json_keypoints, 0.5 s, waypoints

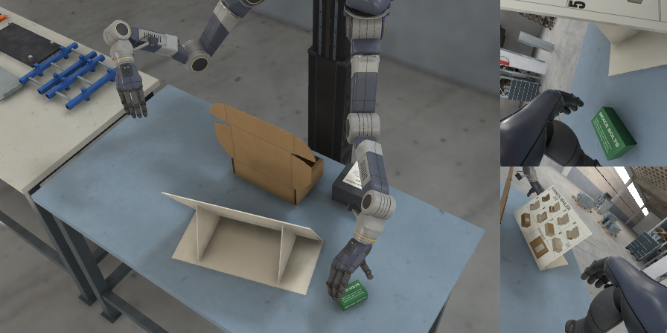R 560 -294 1130, 15 20 -97, 59 77 24, 70, tips 15 4 124, 21 89 126, 4 89 126, -13 89 122, -27 88 110. L 631 505 926, 20 37 -91, -88 47 0, 96, tips 15 11 123, 21 -105 124, 4 -105 125, -13 -106 122, -28 -104 102. Base. Camera 1376 838 2284, -51 -44 -74, -60 80 -7
{"right": {"points": [542.4, -317.4, 1246.3, 533.7, -328.5, 1119.0, 586.4, -259.5, 1140.9], "thumb": [15.1, 4.3, 124.5], "index": [21.0, 88.5, 125.7], "middle": [4.0, 89.0, 125.6], "ring": [-12.7, 88.9, 121.5], "little": [-26.7, 87.5, 109.6]}, "left": {"points": [607.4, 460.4, 1034.9, 580.4, 532.7, 926.3, 682.5, 477.7, 926.2], "thumb": [15.1, 10.9, 123.1], "index": [21.1, -104.6, 124.3], "middle": [4.0, -105.4, 125.3], "ring": [-12.5, -105.9, 121.6], "little": [-28.1, -104.0, 102.4]}, "base": [0.0, 0.0, 0.000]}

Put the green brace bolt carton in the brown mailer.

{"right": {"points": [542.5, -317.7, 1246.3, 533.6, -328.5, 1118.8, 586.7, -258.9, 1141.3], "thumb": [14.9, 3.4, 124.5], "index": [20.9, 89.4, 125.6], "middle": [4.0, 89.2, 125.6], "ring": [-12.6, 89.0, 121.5], "little": [-27.6, 90.8, 108.5]}, "left": {"points": [605.3, 456.6, 978.8, 575.9, 527.5, 869.8, 680.0, 476.4, 870.3], "thumb": [15.0, 12.0, 123.1], "index": [21.1, -105.7, 124.2], "middle": [4.0, -106.2, 125.3], "ring": [-12.6, -106.9, 121.5], "little": [-28.2, -104.4, 102.2]}}
